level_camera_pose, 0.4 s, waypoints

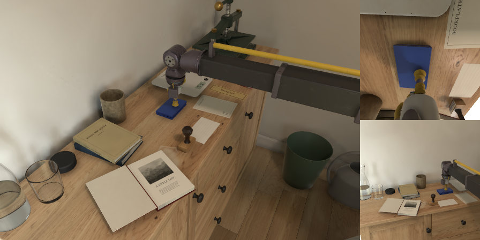R -14 636 909, -1 100 0, 97 1 -23, 40. Camera 1465, 0 61 79, 100 0 0
R496659477499600500597501477040

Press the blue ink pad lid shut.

R497667477500600500597500477040
